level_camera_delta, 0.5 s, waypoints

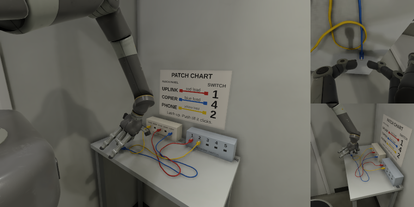R -158 379 686, -39 90 19, -49 -3 -87, 25, tips 0 -25 158, 30 124 157, 0 23 160, -30 125 157. Camera 421, 0 23 97, 100 -1 0

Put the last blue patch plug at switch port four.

R499529502499499500500t500500500i500500500m500500500r500500500
